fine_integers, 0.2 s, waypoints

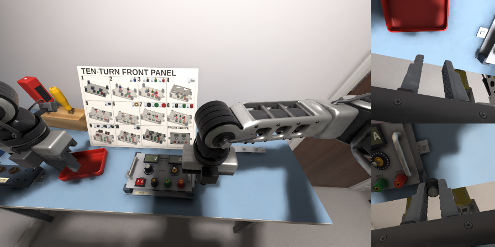R 280 -49 102, 0 0 -100, -4 -100 0, 17. L 299 310 132, 0 0 -100, -6 -100 0, 30. Base. Head 0 46. Camera 121 0 476, 70 0 -72, 0 -100 0
27955,-4874,10172,-31364,691,40,1736,29899,31037,13219,31394,-939,15,2987,0,0,0,17,7979

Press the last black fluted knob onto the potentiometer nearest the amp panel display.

31154,493,10190,-31336,699,17,48,29912,31051,13209,31383,-938,12,2987,-11,0,-3,24,7977
